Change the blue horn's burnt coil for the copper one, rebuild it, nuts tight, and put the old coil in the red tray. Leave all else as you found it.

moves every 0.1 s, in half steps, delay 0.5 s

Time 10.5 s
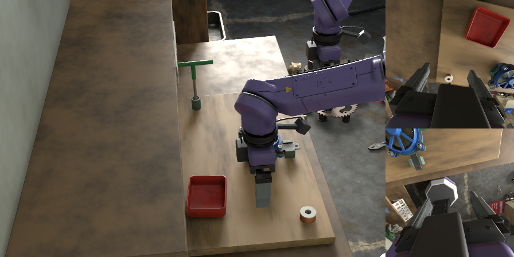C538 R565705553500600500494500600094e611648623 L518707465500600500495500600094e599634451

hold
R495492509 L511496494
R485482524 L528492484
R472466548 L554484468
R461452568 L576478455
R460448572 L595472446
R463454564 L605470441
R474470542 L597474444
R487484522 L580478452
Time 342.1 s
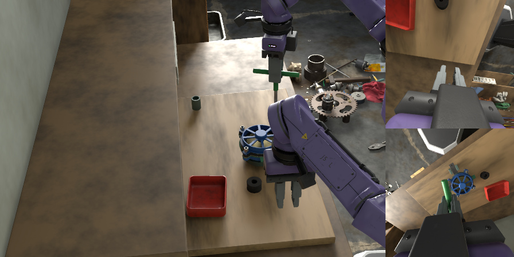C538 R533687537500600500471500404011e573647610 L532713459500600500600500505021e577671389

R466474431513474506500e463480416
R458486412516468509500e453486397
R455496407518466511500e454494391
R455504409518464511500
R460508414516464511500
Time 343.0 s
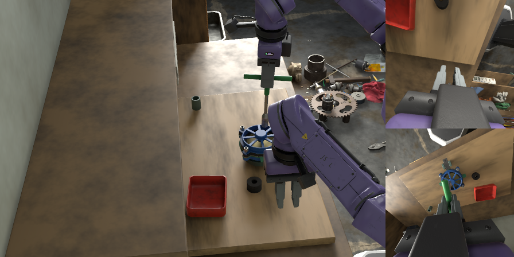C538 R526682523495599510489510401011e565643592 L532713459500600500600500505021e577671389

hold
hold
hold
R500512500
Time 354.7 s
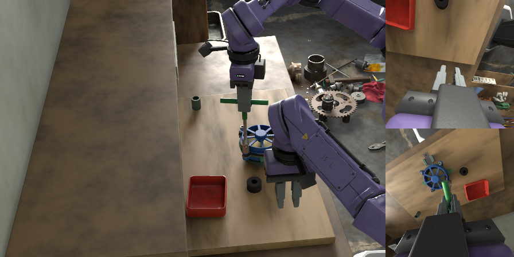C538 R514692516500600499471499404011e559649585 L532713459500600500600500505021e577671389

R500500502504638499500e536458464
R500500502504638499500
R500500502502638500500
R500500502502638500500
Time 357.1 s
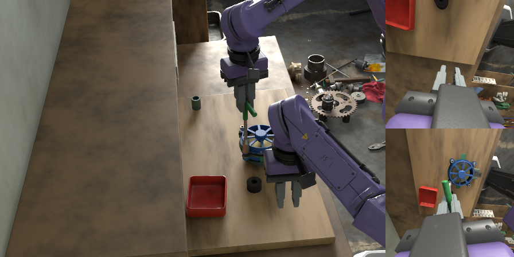C538 R514692516500600500594500534011e585624557 L532713459500600500600500505021e577671389

R498446498500474500500
R500460498500430500500
R500486500500388500500e472508544
R500498502500368500500e466512554
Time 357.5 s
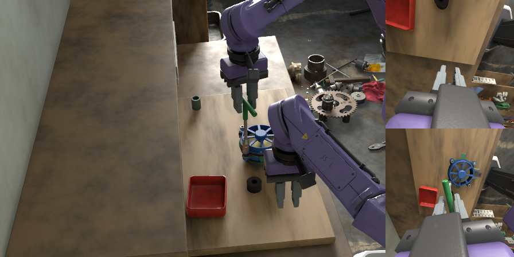C538 R514692516500600500594500534024e585624557 L532713459500600500600500505021e577671389

R500502502500364500500
R500500502500362500500
R500500500500362500500
R500500500500362500500e462528544
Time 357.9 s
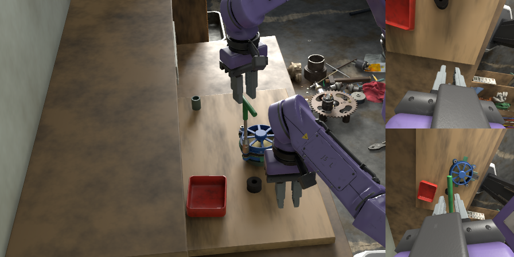C538 R513685515500600500588500547024e585624559 L532713459500600500600500505021e577671389

R500500500500362500500
R500500500500362500500
R500500500500362500500e460536534
R502500500500362500500
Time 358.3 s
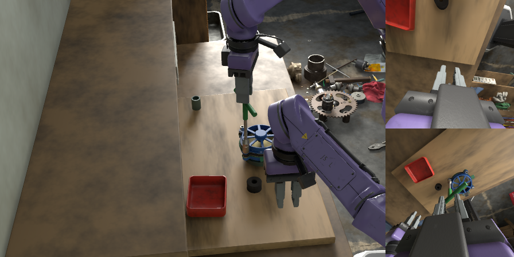C538 R513684516500600500526500596024e579626567 L532713459500600500600500505021e577671389

R500500500500364500500
R500500500500364500500e462542526
R500500500500362500500
R500500500500362500500
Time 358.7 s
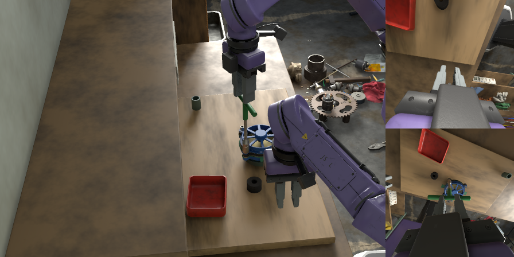C538 R513684515500600500437500578024e573631575 L532713459500600500600500505021e577671389

R500500502500362500500e466548515
R502500500500362500500
R500500500500362500500
R500500500500362500500e469550506
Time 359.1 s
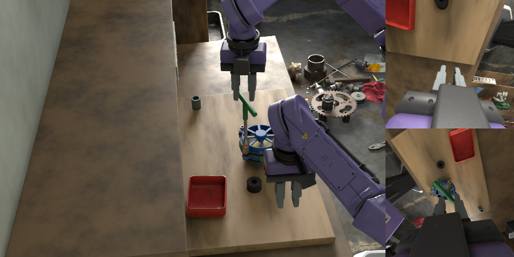C538 R513684515500600500400500506024e566638580 L532713459500600500600500505021e577671389

R500502500500362500500
R500502500500362500500
R500502500500364500500e473554497
R500500500500364500500e481542496
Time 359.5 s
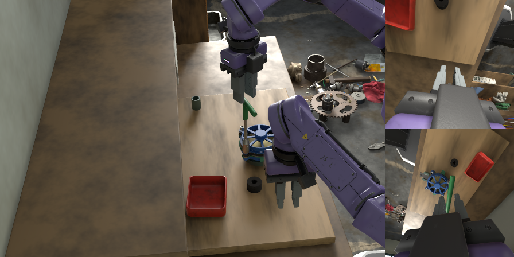C538 R513684516500600500429500429024e560646583 L532713459500600500600500505021e577672389

R500500500500362500500e489526496
R500500500500362500500e498506498
R502500500500362500500e498504500
R502500500500362500500e498504500
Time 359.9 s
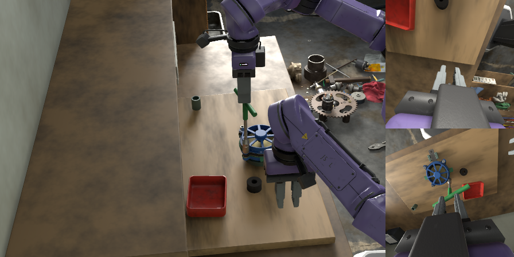C538 R513684516500600500505500400024e555654584 L532713459500600500600500505021e577671389

R500500500500362500500
R500500500500362500500
R500514500498386500500
R500544500500432500500
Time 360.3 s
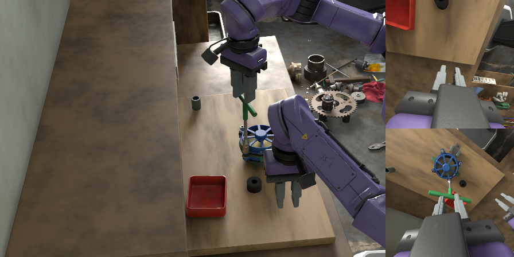C538 R513684516500600500577500437024e553660583 L532713459500600500600500505021e577672389

R500554500500474500500
R500540500
hold
hold
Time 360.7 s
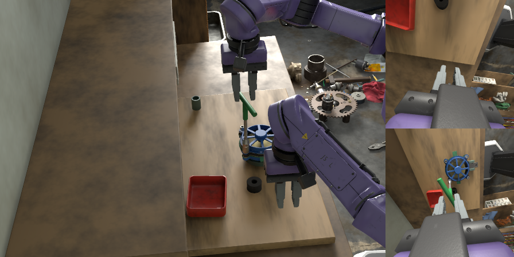C538 R513684515500600500599500515024e551662583 L532713459500600500600500505021e577671389

hold
R500500502500500500476
hold
hold
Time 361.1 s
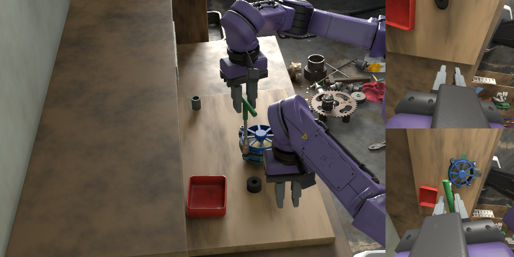C538 R513692515500600500594500534024e549671583 L532713459500600500600500505021e577671389

R500500500
R500500500500526500500e500498500
R500500500500570500500
R500500500500610500500
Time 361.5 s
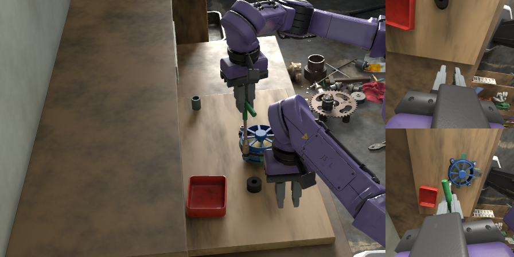C538 R513692515500600500594500534011e549671583 L532713459500600500600500505021e577671389

R500500500500632500500
R500500500500636500500e518450509
R500500500500638500500
R500500500500638500500
R500500500500638500500e522448500
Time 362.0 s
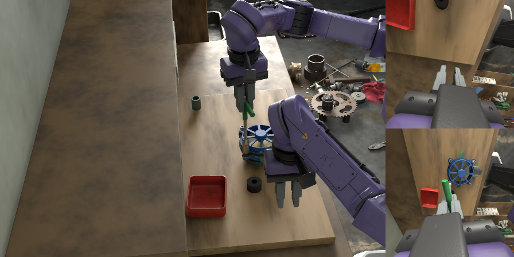C538 R513692515500600500598500520011e549670584 L532713459500600500600500505021e577671389

R498500500500638500500
R498500500500638500500
R498500500502638500500e529448490
R500500500502638502500
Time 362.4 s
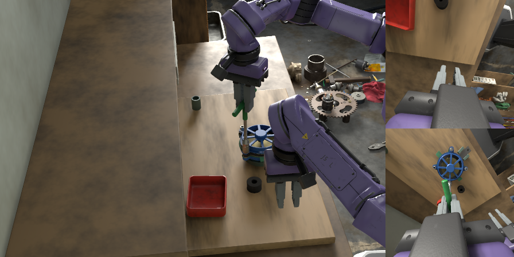C538 R514692515500600500582500443011e552662586 L532713459500600500600500505021e577671389

R500500500502638502500
R500500500502638502500e531452484
R498500500500638500500
R498500500502636500500
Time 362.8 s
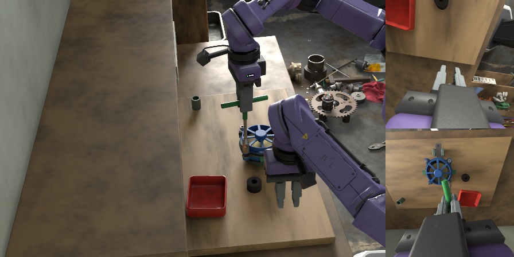C538 R513692516500600500512500401011e557652586 L532713459500600500600500505021e577671389

R498500500500638500500e535458473
R500500500502638502500
R500500500502638502500
R500500500502636502500e536462464
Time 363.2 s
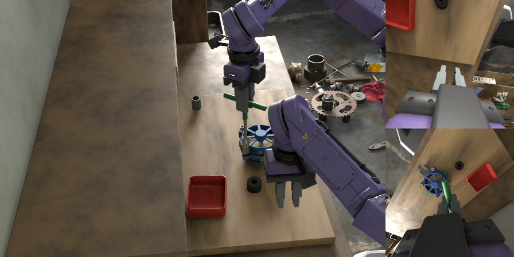C538 R514692515500600500434500425011e562643583 L532713459500600500600500505021e577671389

R500500500500636500500
R500500500500638500500
R500500500500638500500
R500500500502638500500
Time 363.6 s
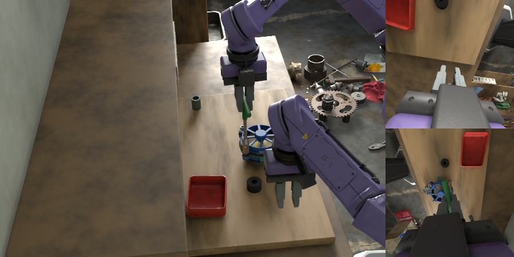C538 R513692515501600500400501498011e568636579 L532713459500600500600500505021e577671389

R500500500502638500500e535480450
R500500500502638500500
R500500500502638502500
R500500500500638502500e531490451
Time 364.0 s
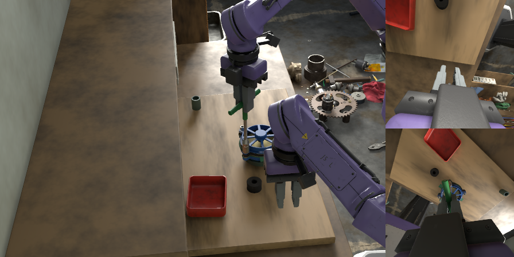C538 R513692515501600500431501573011e575629572 L532713459500600500600500505021e577671389

R500500500502638502500e522494465
R498500500500638500500e511498484
R498500500500612500500e506498491
R498500502500568500500
